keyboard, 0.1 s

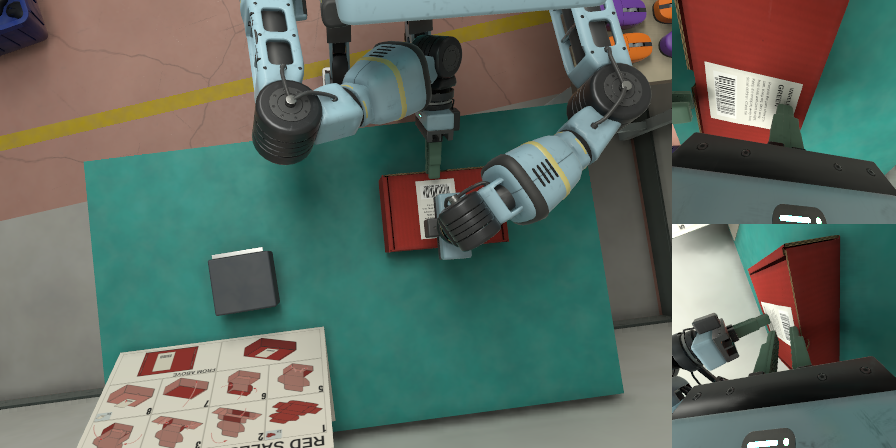R 196 963 167, 7 50 -86, -4 86 50, 17. L 211 976 52, 0 100 -1, 8 -1 -100, 0. Base. Camera 1869, 1 100 7, 100 -1 0

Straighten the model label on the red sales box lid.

R> a20 r7 s3 i3 z11
